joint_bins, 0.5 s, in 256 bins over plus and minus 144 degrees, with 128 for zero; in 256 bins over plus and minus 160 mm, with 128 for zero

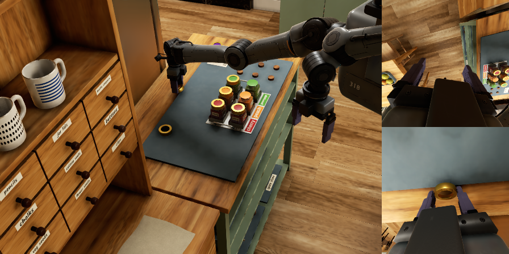R joints 23 52 68 25 23 -79 140, 183 -876 43, 1 -2 -100, 86 51 0, 54. L joints 152 1 -115 115 -38 45 -147, 316 -54 404, 0 0 -100, 0 -100 0, 94. Torso joints 516. Base. Camera 1156 522 1333, -44 -60 -67, -76 65 -8

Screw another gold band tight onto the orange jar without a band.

128 128 128 128 128 128 128 117 128 128 128 128 128 128 128 255 128 128 128 128
